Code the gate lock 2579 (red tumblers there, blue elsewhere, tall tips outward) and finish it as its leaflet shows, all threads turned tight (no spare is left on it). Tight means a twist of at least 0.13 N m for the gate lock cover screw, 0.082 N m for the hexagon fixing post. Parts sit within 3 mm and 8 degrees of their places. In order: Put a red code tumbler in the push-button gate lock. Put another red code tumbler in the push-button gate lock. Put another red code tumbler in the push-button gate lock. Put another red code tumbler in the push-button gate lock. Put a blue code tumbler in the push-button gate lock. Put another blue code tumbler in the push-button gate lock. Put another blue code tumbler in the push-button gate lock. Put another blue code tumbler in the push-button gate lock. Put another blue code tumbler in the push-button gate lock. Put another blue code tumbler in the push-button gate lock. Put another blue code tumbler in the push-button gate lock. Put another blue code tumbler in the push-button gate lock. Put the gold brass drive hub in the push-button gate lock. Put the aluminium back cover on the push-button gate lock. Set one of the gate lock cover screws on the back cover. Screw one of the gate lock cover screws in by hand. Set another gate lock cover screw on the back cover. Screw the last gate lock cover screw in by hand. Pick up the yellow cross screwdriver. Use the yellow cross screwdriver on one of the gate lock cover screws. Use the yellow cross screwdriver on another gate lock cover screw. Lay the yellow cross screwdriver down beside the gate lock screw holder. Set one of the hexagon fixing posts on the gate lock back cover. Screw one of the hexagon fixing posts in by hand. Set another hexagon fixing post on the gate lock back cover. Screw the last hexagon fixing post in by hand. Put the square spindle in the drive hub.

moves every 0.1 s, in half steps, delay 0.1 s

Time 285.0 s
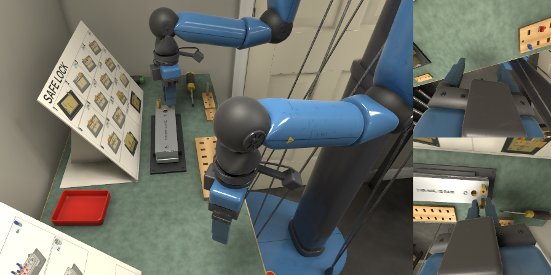C542 R474625428500600500445500584018e550575454 L513619324500600500537500593075e585574355

R500500500500398500500
R500500500500398500500
R500500500500400500500
R500498500500400500500
R500498500501398501500
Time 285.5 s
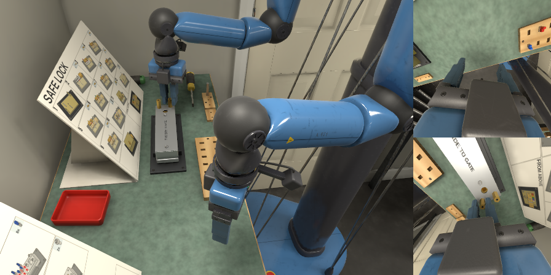C542 R474625428500600499400500501018e549575454 L513619324500600500537500593075e585574355

R500500500501398501500
R500500500500398500500
R500500500500404500500
R500500500500430500500
R501500501500458500500
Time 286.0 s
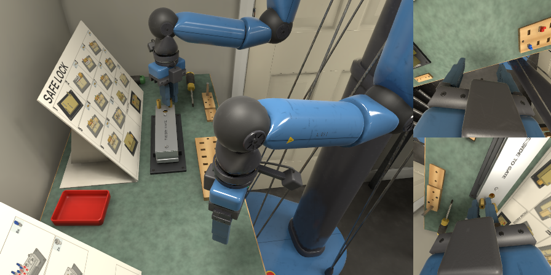C542 R474625428500600500440500420018e549575454 L513619324500600500537500593075e585574355

R500500500500480500500
R500500500500494500500
hold
R500500500500500500482
hold
hold
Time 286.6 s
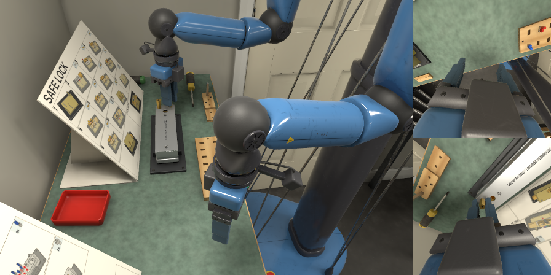C542 R474625428500600500452500412018e549575454 L513619324500600500537500593075e585574355

hold
hold
hold
R500500500500508500500
R500500500500546500500
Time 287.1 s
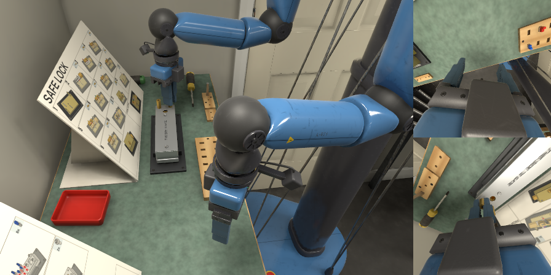C542 R474625428500600500450500414011e549575454 L513619324500600500537500593075e585574355

R500500500500584500500
R500500500500600500500
R500500500500604500500
R500498500500604500500
R500498500500604500500
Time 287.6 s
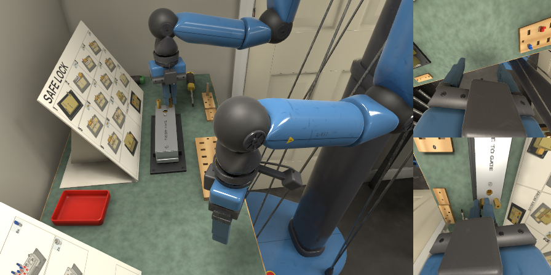C542 R474625428500600500401500487011e549575454 L513619324500600500537500593075e585574355

R500498500500604500500
R500498500500604500500
R500498500500604500500
R500498500500604500500
R500498500500604500500
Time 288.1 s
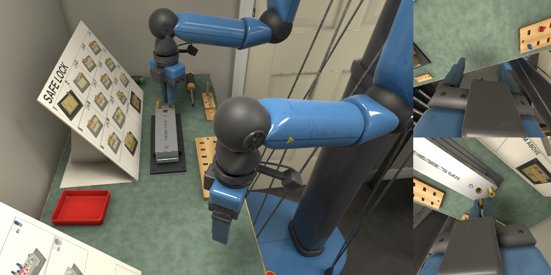C542 R474625428500600500437500577011e549575454 L513619324500600500537500593075e585574355

R500498500500604500500
R500498500500604500500
R500498500500604500500
R500498500500604500500
R500498500500604500500
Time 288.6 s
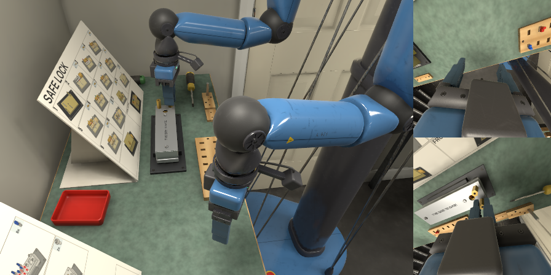C542 R474625428500600500532500595011e550575454 L513619324500600500537500593075e585574355

R500498500500604500500
R500498500500604500500
R500498500500604500500
R500498500500604500500
R500498500500604500500
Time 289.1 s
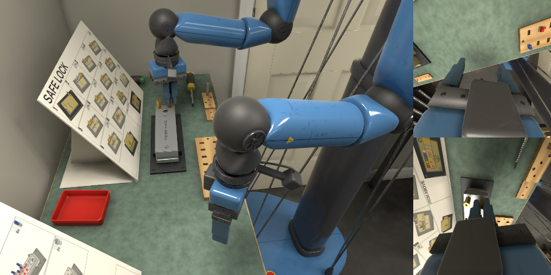C542 R474626428500600500597500524011e550575454 L513619324500600500537500593075e585574355

R500498500500604500500
R500498500500604500500
R500498500500604500500
R500498500500604500500
R500498500500596500500
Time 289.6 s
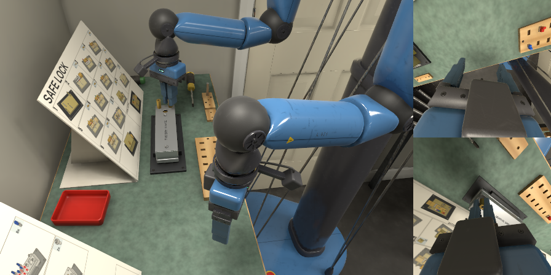C542 R474626428500600500572500431011e549575454 L513619324500600500537500593075e585574355

R500498500500560500500
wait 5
R500496500
hold
hold
R500496500500500500510
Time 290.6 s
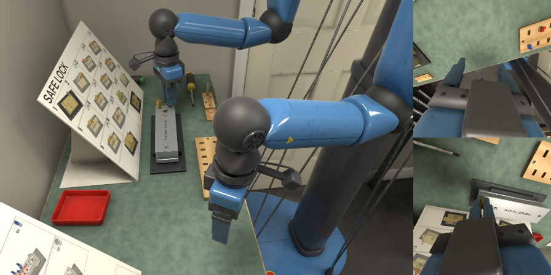C542 R474626428500600500552500414011e549575454 L513619324500600500537500593075e585574355

R500496500500500500507
hold
hold
R500500500500478500500
R500500500500436500500
R500500500500406500500
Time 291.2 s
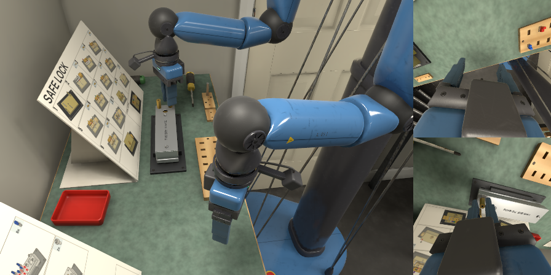C542 R474625428500600500563500423018e549575454 L513619324500600500537500593075e585574355

R503500500500398500500
R503500500500400500500
R500500500500400500500
R500500500500398500500
R500500500500398500500
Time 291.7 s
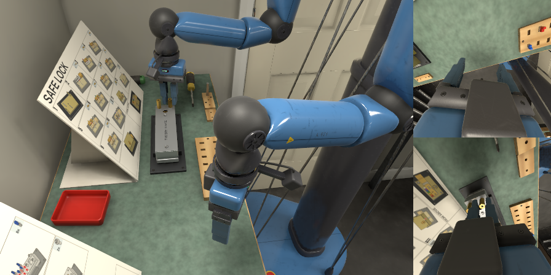C542 R474625428500600500600500509018e549575454 L513619324500600500537500593075e585574355

R500500500500398500500
R500500500500398500500
R500498500501400499500
R500498500501400499500
R500500500500398500500
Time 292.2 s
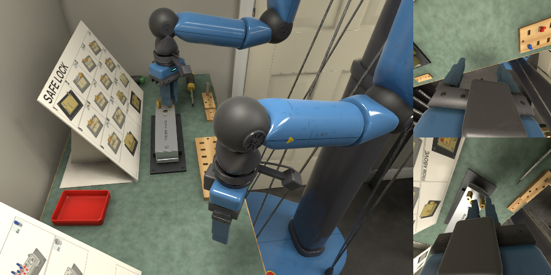C542 R474625428500600500548500588018e549575454 L513619324500600500537500593075e585574355

R500500500500398500500
R500500500500398500500
R500500500500398500500
R501500501500398500500
R501498501500400500500
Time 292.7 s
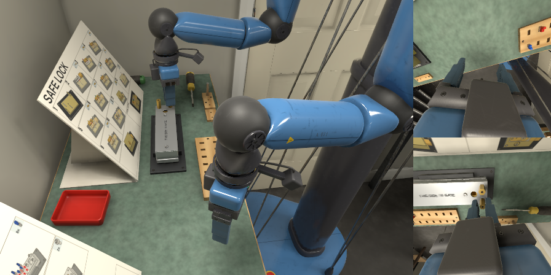C542 R474625428500600500453500588018e549575454 L513619324500600500537500593075e585574355

R500498500500400500500
R500500500500398500500
R500500500500398500500
R500500500500400500500
R500500500500398500500
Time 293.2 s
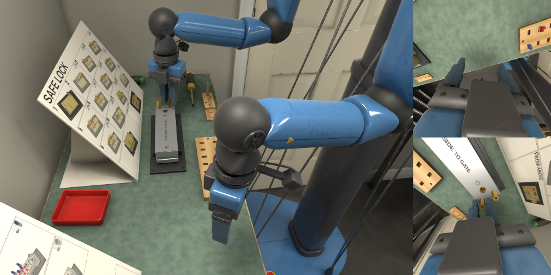C542 R474625428500600500401500510018e549575454 L513619324500600500537500593075e585574355

R500500500500398500500
R500498500500398500500
R500498500500398500500
R500500500500416500500
R500502500500444500500
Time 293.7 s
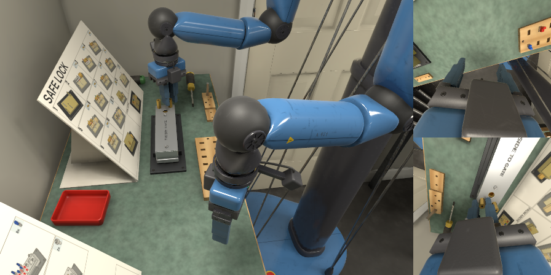C542 R474625428500600500435500424018e549575454 L513619324500600500537500593075e585574355

R500500500499470501500
hold
R500500500500498500500
hold
R501500499500500500482
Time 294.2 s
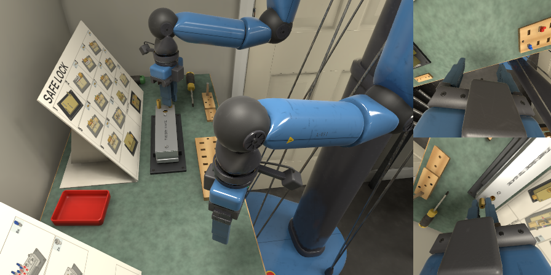C542 R474625428500600500452500412018e549575454 L513619324500600500537500593075e585574355

hold
hold
hold
hold
hold
R500498500500524500500
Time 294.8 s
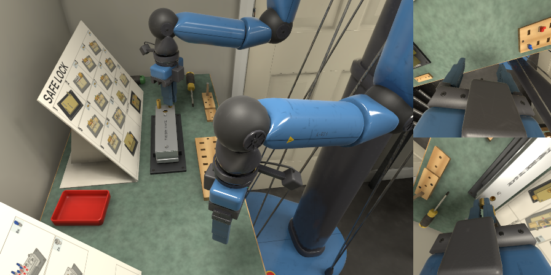C542 R474625428500600500452500412011e549575454 L513619324500600500537500593075e585574355

R500498500500568500500
R500498500500596500500
R500498500500602500500
R500498500500604500500
R500498500500604500500
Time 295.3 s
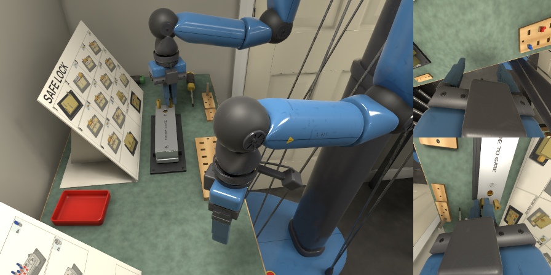C542 R474625428500600500402500478011e549575454 L513619324500600500537500593075e585574355

R500498500500604500500
R500498500500604500500
R500498500500604500500
R500498500500604500500
R500498500500604500500
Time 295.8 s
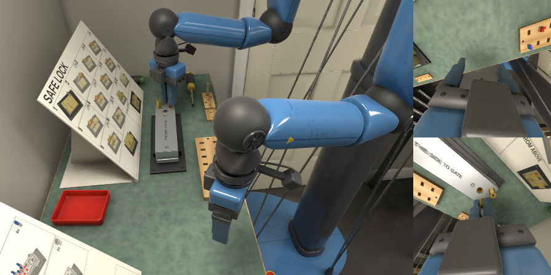C542 R474625428500600500429500571011e549575454 L513619324500600500537500593075e585574355

R500498500500604500500
R500498500500604500500
R500498500500602500500
R500498500500604500500
R500498500500604500500
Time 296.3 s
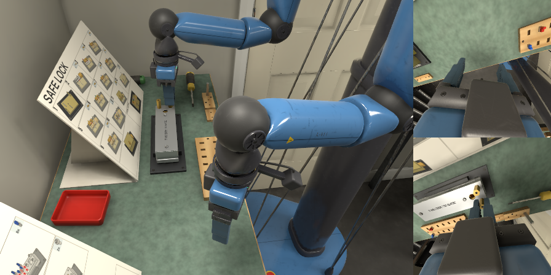C542 R474625428500600500522500598011e549575454 L513619324500600500537500593075e585574355

R500498500500604500500
R500498500500604500500
R500498500500604500500
R500498500500604500500
R500498500500604500500
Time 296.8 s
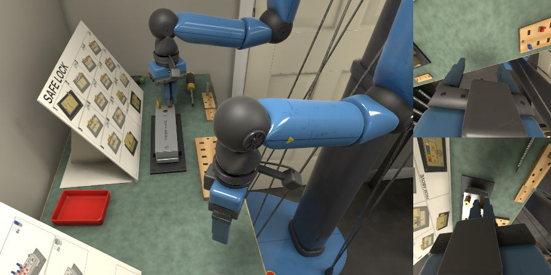C542 R474625428500600500594500534011e549575454 L513619324500600500537500593075e585574355

R500498500500604500500
R500498500500604500500
R500498500500604500500
R500498500500604500500
R499498499500604500500
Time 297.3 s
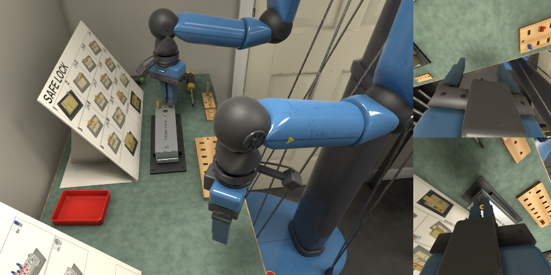C542 R474626428500600500579500438011e549575454 L513619324500600500537500593075e585574355

R499498499500580500500
R500498500500536500500
hold
hold
R500498500500500500510
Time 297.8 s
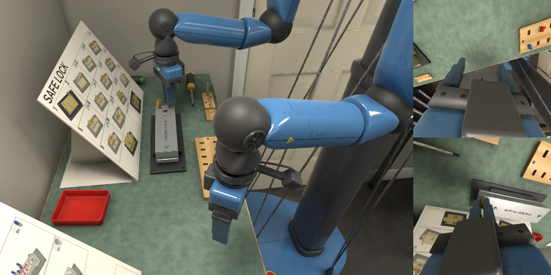C542 R474626428500600500552500414011e549575454 L513619324500600500537500593075e585574355

R500498500500500500507
hold
hold
R500500500500494500500
R500500500500456500500
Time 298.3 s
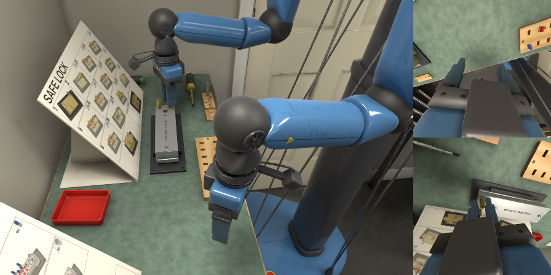C542 R474625428500600500553500415018e549575454 L513619324500600500537500593075e585574355

R500500500500418500500
R500500500500402500500
R500500500500398500500
R500498500500398500500
R500498500500398500500
